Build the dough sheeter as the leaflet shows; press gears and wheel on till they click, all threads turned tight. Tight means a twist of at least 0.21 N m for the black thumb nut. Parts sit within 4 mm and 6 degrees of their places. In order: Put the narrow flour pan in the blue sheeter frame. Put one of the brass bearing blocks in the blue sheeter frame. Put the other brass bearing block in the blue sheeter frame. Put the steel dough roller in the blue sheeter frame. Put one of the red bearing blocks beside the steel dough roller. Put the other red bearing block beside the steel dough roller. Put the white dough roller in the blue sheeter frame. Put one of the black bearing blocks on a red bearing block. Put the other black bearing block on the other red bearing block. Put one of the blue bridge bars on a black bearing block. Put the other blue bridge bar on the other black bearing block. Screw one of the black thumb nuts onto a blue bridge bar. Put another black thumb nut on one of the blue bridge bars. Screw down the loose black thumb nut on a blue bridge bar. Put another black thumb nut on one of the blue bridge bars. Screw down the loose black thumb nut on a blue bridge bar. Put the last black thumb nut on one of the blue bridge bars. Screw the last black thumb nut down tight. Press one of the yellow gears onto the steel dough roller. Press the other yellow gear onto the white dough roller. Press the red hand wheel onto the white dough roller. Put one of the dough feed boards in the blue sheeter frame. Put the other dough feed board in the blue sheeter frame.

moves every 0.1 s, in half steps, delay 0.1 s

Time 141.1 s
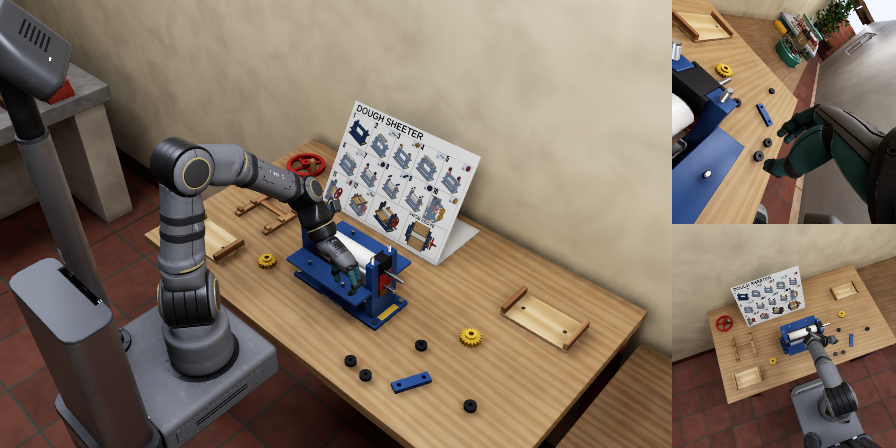C539 R501760514500600497562497421036t512515605i518563606m503564605e430665503

R606592397504544498500
R606592397506542499500
R602592399504536501500
R597588403503528500500
R583576417503518500500
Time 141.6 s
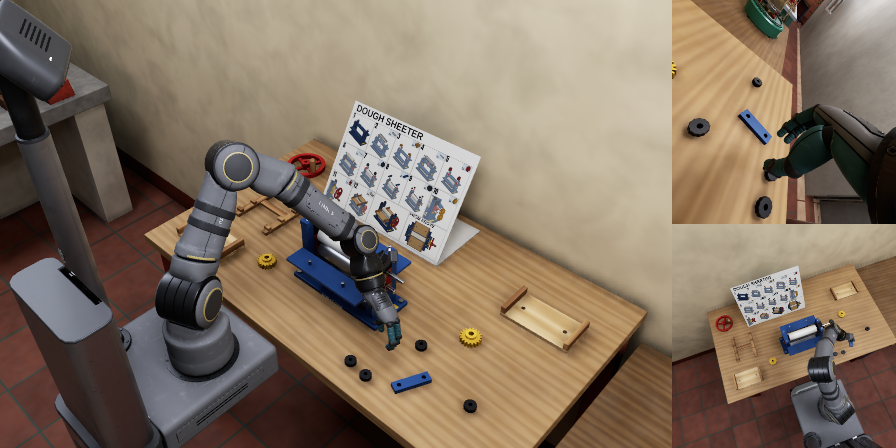C539 R522779493499600499537500407036t512515605i518563606m503564605e451680519

R568564434
R545548457
R524538475
R510526490
hold
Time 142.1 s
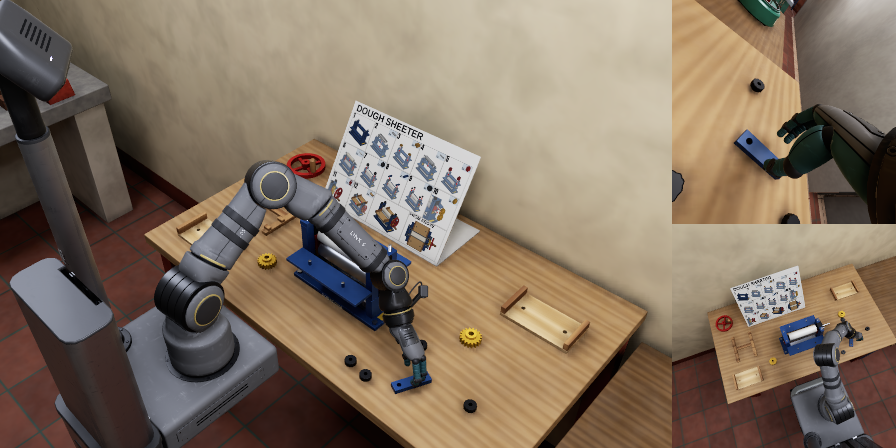C539 R531789484500600500534500406036t512515605i518563606m503564605e463690518

hold
hold
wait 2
R500516500
R500532500500502500500
R500542500
